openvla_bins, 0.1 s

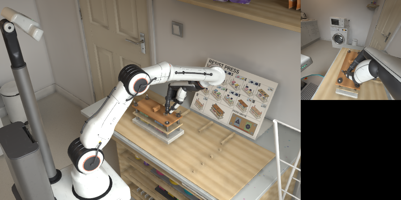R 92 45 1731, -38 87 30, -60 -48 64, 0, tips 22 56 176, 23 75 178, 9 64 89, -14 60 80, -31 60 72. Base. Camera 1185, -5 -83 -56

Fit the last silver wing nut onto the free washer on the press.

128 133 125 128 123 125 0 128 128 128 128 128 128 128 128 128 128 128 128 128 128 128 128 128 128
